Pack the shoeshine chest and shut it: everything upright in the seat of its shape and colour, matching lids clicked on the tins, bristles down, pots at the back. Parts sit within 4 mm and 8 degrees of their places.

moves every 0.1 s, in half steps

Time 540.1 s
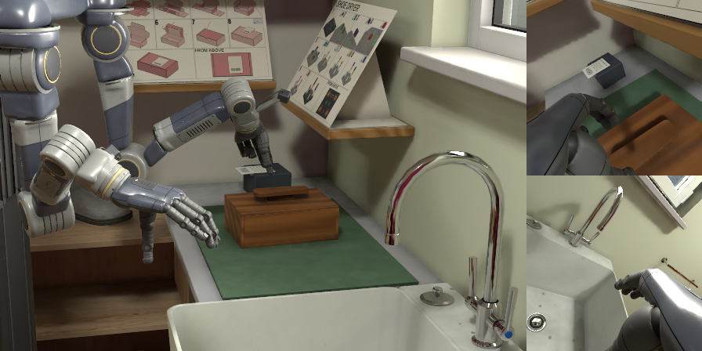C515 R468621579534594495593466486096t515488623i521606624m504606625r487607622l472604602e398624638 L502631753531595503507501400061t515491625i524416625m507415625r490460566l479461560e422626726

L464478494500520500500
L480490496
L494496498
hold
hold
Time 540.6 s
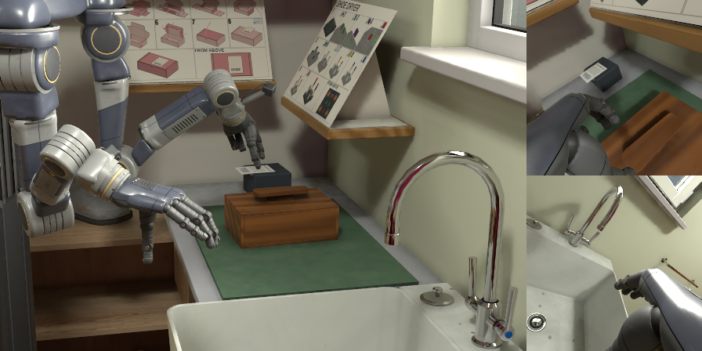C515 R468621579534594495593466486096t515488623i521606624m504606625r487607622l472604602e397624638 L498628752531595500498501400061t515491625i524416625m507415625r490460566l479461560e418626726

hold
hold
hold
hold
hold
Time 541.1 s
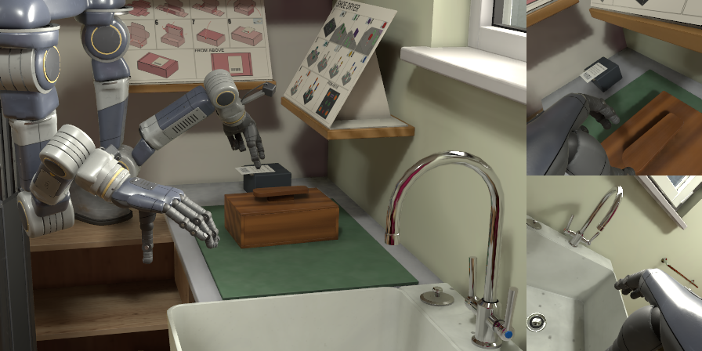C515 R468621579534594495593466486096t515488623i521606624m504606625r487607622l472604602e398624638 L498628752532595500498501400061t515491625i524416625m507415625r490460566l479461560e418626726

hold
hold
hold
hold
hold
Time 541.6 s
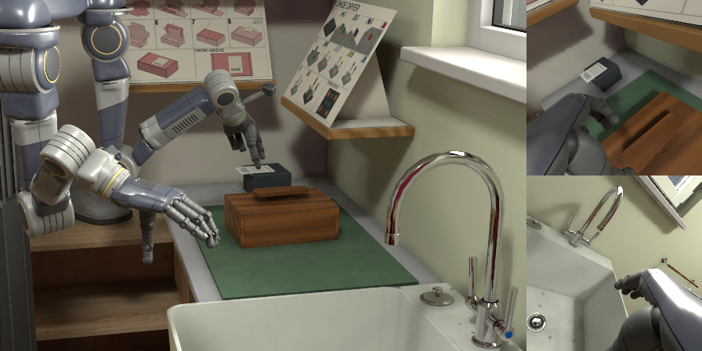C515 R468621579534594495593466486096t515488623i521606624m504606625r487607622l472604602e397624638 L498628752531595500498501400061t515491625i524416625m507415625r490460566l479461560e418626726

done
